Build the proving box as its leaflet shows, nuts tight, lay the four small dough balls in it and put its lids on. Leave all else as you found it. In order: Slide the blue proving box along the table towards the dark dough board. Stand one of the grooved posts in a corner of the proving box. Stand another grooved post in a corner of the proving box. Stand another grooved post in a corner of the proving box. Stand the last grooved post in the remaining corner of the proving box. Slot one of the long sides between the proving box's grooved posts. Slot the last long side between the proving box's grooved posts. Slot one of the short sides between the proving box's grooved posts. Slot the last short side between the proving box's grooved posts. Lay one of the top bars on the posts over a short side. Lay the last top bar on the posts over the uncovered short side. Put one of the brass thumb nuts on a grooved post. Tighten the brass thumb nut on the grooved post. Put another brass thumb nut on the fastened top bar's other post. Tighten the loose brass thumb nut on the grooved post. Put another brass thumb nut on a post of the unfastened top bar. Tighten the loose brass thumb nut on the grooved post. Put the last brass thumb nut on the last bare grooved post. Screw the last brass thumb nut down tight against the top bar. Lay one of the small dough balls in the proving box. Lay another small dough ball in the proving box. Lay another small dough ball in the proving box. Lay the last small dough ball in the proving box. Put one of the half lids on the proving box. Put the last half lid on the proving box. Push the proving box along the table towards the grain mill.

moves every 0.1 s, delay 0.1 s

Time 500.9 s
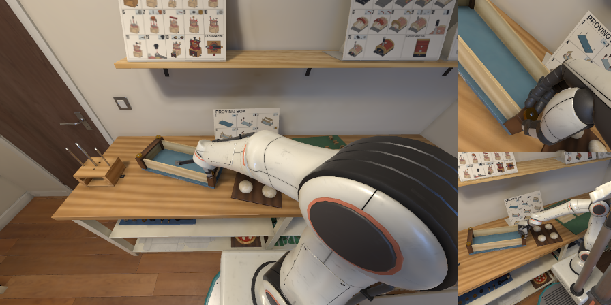C544 R477653373501600500497500600023t521543677i534587679m509588678r486557594l470556584e532534268 E500544

Rt501516496i499495498m499492498r500500496l500500497
Rt502522494i498493497m499490497l501501496
Rt502518495m499492497r500500496
R501500500500508500500t502522494i498491497m500490496r500500496l501501496
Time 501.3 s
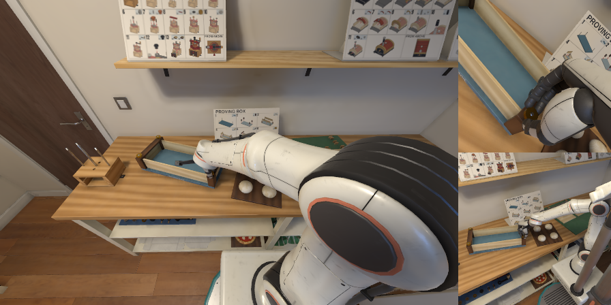C544 R477653373500600500497500600020t521545677i534586678m509586678r486557590l470556581e532534268 E500544

R501500500500523500500t503525492i498489496m500488495r500500496
R500499500500536500500t502527491i498488496r500501496l500501497
R500499500501545500500t503530489i498486495m499486494r500501496l500501497
R500499500501548499500t503534487i497484494m499484493r500501496l500501497
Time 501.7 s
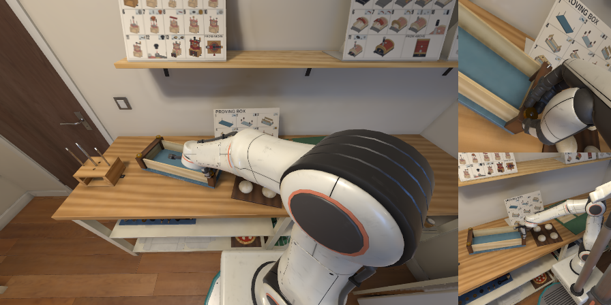C544 R477653373500600500535500594019t522546677i534586678m509586678r486557585l470558577e528534271 E500544

R500499501500551499500r500501496l500501497
R501499501499552500500l500501497
R501499500499553500500r499502498
R501499500499554500500
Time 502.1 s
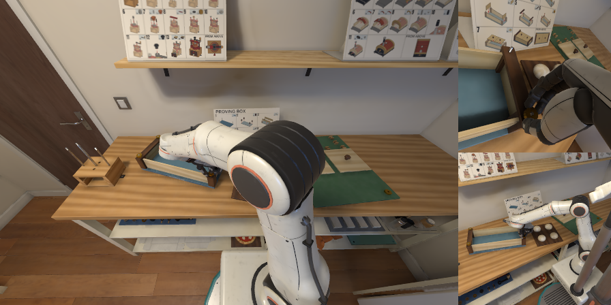C544 R477653373499600501590500543018t521547676i534586678m508586678r486558581l469559573e514540284 E500544

R501499499499539500500
R501499499499517500500r500502499
R501499498499504500500
hold
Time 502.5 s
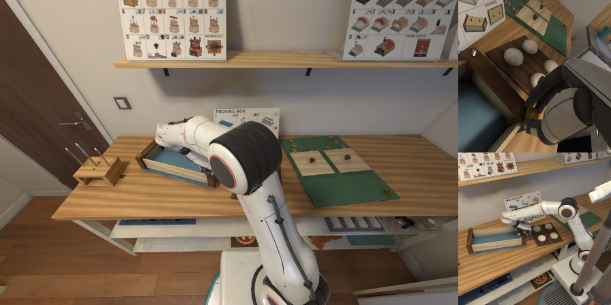C544 R477653374500600501600500500018t518547676i534585677m509587678r486561580l469559572e506548296 E500544

hold
R502499498500512500500t508533488m499482492
R502499498500528500500
R501499498500537501500
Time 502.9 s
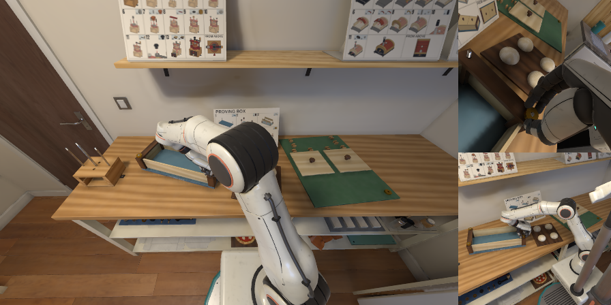C544 R477653374501600501599499488019t518547676i534585677m508587678r486561580l469559572e505549297 E500544

R501499498500538501500
R501499497499527501500
R501499498499513501500t512534487m500480491
hold
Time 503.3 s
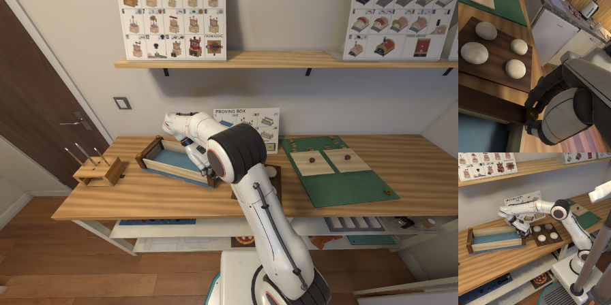C544 R477653373501600500584499446018t515547676i534585677m508588678r486561580l469559572e503555306 E500544

hold
R501499499500516500500t513534487
R501499499500532500500
R501499500500538501500
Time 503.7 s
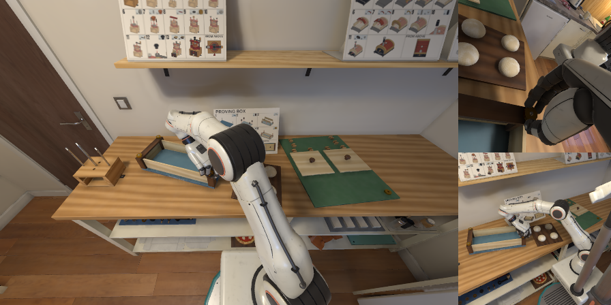C544 R477653374501600500574499433017t518547676i534585677m510587678r486561580l469559572e503557309 E500544

R501499498500537501500
R501499498500523501500t513533488i496485495
R500499498
Rt517533487
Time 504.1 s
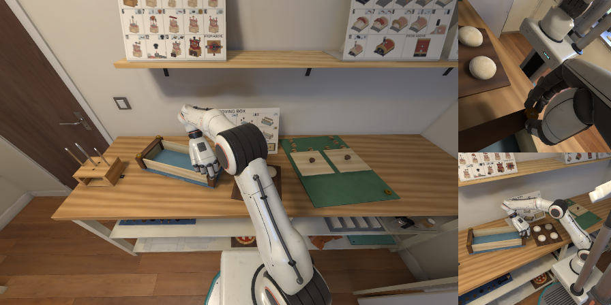C544 R477653374501600500541499409017t516548676i534584677m510588678r486561580l469559572e506560315 E500544

R499499498500501501500
hold
Rt513526492i497489496m498485494
R500499498501498501500t504509498i499496499m499495498
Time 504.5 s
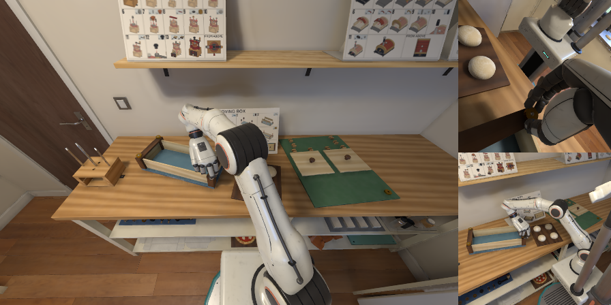C544 R477653374501600499541499409017t517548676i535584677m510587678r486561580l469559572e506560315 E500544

R500499498500495501500t499500500i500501500m501500500
R499497498500496500500t499499500m501501500
R499495498500495500500t500499500i500502500m501502500
R500494499500477500500t500498499i499502499m500502499
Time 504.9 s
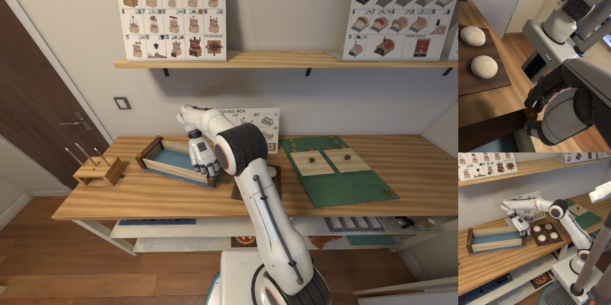C544 R477653373501600500546499411022t516545676i535587678m510589679r486561580l469559572e506560314 E500544

R500493499500456500500t501495499i499504499m500504499r500499502l500499502
R500495499501446500500t503495500i499505500m499503500r500500505
R501497499501444500500t504497501i499503501m499501500r500499506l501497507
R501498499500443499500r500495506l501498504
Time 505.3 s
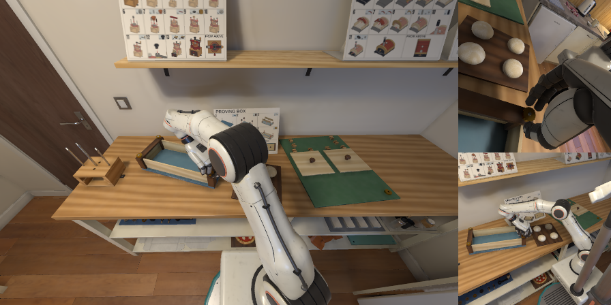C544 R477651374499600500589501455031t518541676i534592677m509593678r486561583l469558574e504555307 E500544

R501498499500444498500t502500501r500496506l502497505
R501498499501443499500r500499506l501498504
R501498498501443500500r500501505
R500497498501445500500t501501500r500500503l500500502
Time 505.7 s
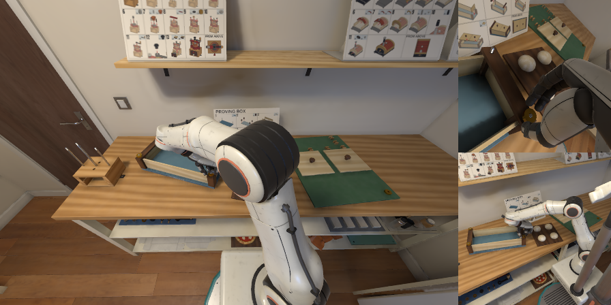C544 R477652374500600499594501535031t520540677i533592678m509593678r486557591l470554581e509544290 E500544

R500497498501446499500r500500502l500501502
R501498498501447500500
R502499498501450501500l500501502
R502501498501457501500
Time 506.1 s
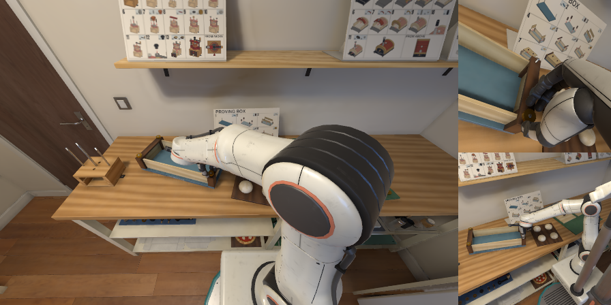C544 R477651373501600498541501591030t521541677i533592678m509592678r486557594l470555584e524536275 E500544

R501503498502466501500t500502500i500499500m500499500
R500504499502478501500t500506500i500495500m500495500
R501503500501488500500
R501502500501495500500t500501500i500495500m500495500
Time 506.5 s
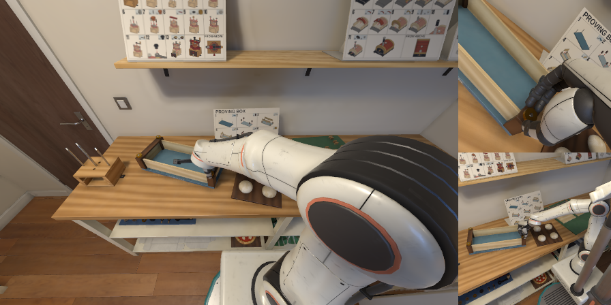C544 R477653373500600500500500600024t521544677i533589678m509590678r486557594l469556585e531534268 E500544

Ri500495500m500499500
Rt500501499i500495500m500501500
R501500500500499500500t500504499i500499500m500499500
Rt501517496i499495498m500492498r500500498l501500498
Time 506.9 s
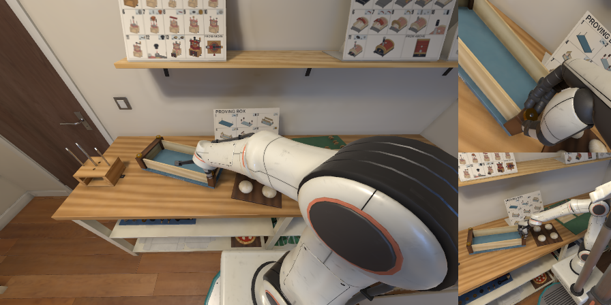C544 R477653374501600500497500600023t521542677i534584678m509589678r486557594l469556585e532534268 E500544

Rt502527492i498490496m499487495r500500496l501501496
Rt503532489i498487495m499486494r500500496
R501499500500508500500t503535487i497485494m499485493r500500496l501501496
R501499500500519500500r500500496l501501497
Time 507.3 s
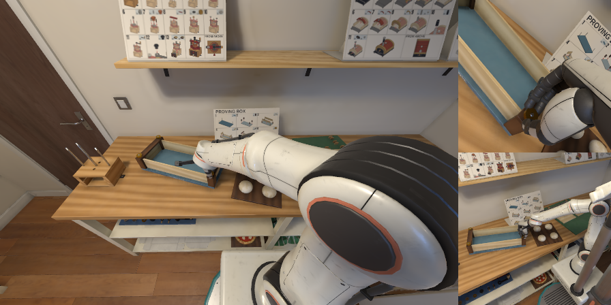C544 R477653373501600500498500600018t522545677i534583678m509586678r486557590l470557581e532534268 E500544

R501499501500526500500r500500496l501501497
R502499501500529500500m499484493r500501496l500501497
R502499501500531500500t509533488r500501496l500501497
R503499500500532500500
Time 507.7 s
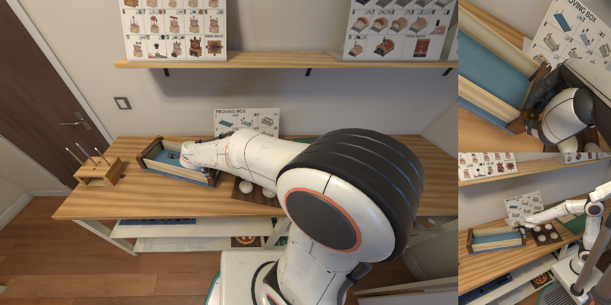C544 R477654374500600500536500593017t514546676i534581677m508587678r486558585l470558576e527535272 E500544

R503499500500533499500t515533488i497488496r499501496l500501497
R504499499499533499500
R504499498499523499500t522533488i497490496m499481491r499502498l500501498
R504499498499512500500t525533489r500502499
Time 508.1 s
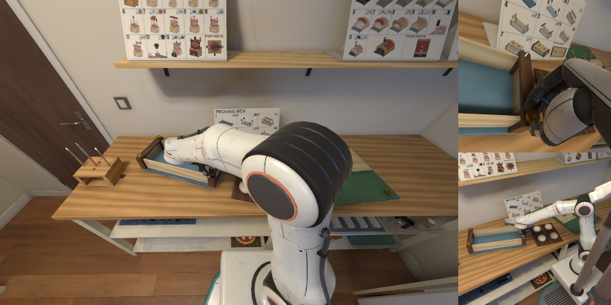C544 R477654374500600501573499568016t507547675i534580677m509588678r486559581l469559573e519538280 E500544

hold
Rt523533488i496483493m500487494r500502499
Rt517530490i496484494m500489495
R499498501500499500500t510514497i498493498m500495498r500500499
R499498501500496500500t500499500i500501500m499500500r500499500
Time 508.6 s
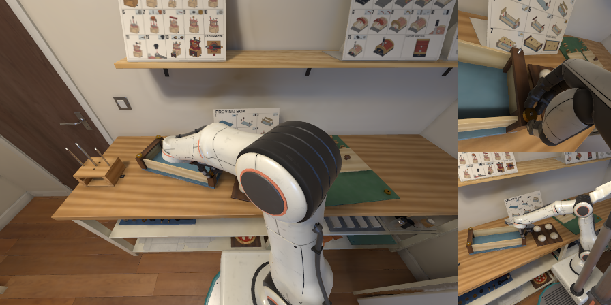C544 R477654373500600500576500564016t511547675i534584678m508584677r486561580l469560572e517539282 E500544

R499498501500496500500m500501500
R500498501t500498500i500502500m500501500
R501489501t501498500i500502500m500502500
R504477501t501499500i500501500m500500499
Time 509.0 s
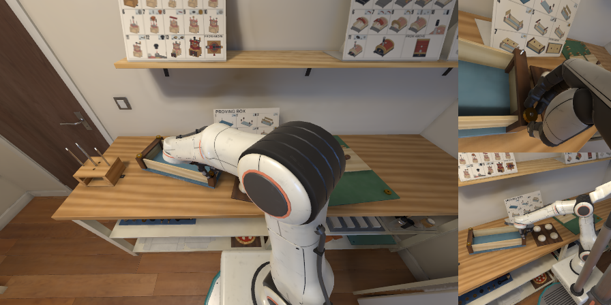C544 R477654373501600500574499568019t510545676i534586678m508586677r486560580l469560572e517538281 E500544

R522478500t504494500i500507500m500506500r500499502l500499502
R546490500t507489501i500512500m501513501r500496505l501496504
R562499500t507491501i499511500m501511501r500498508l500499506
R569502500500499500500t506495500l500499504
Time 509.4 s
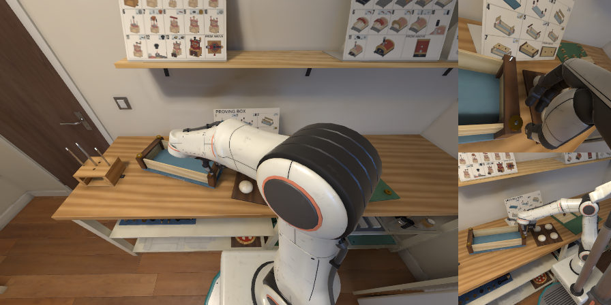C544 R487647374500600500574500568034t515538676i534593678m508593677r486558582l469558574e524536276 E500544

R570503500r500500504
R571503500t502500500r500500503l500500502
R570503500r500500503l501500502
R571503499r500500503l501500502
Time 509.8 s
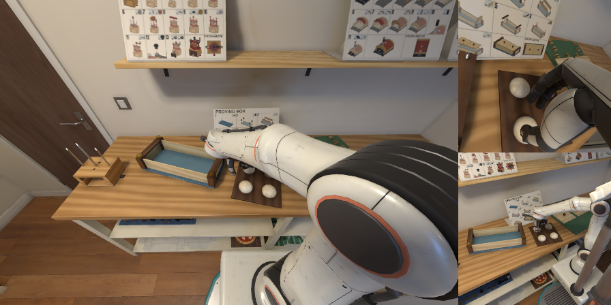C544 R516648374499600500573501569044t520534676i533599678m509599678r486557589l469557579e535533265 E500544

R570503499r500500503l500500502
R569503498501500498500l500500502
R570503498t501500500l500500502
R570503497r500500501
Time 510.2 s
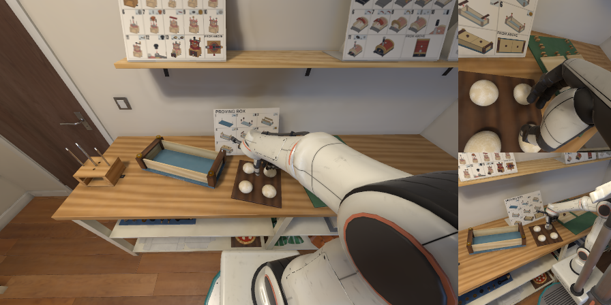C544 R546649373499600500572501569044t521534676i533599678m509599678r486557593l469557582e538533258 E500544

R570503496500500498500l501499501
R570504496l501499501
R569503496
R570503495501500498500l500499501
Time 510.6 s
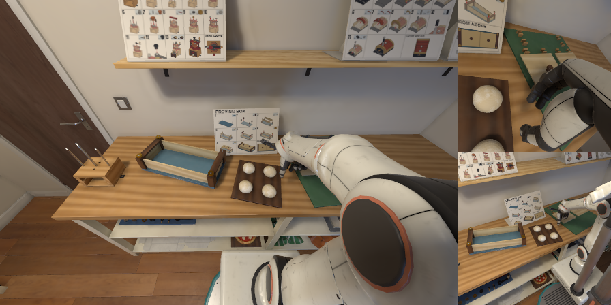C544 R575651372499600499572502570044t521534676i533599678m509599678r486557594l470556583e537533259 E500544

R569502494
R571502493
R570502493
R571503493
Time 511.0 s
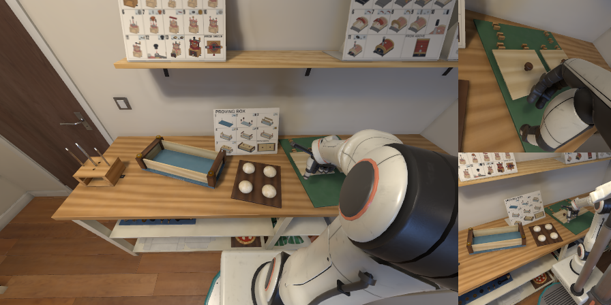C544 R605653369498600500571501570044t521534676i533599678m509599678r486557594l470555584e541534266 E500544

R570503493
R571502492
R571502491
R571503491
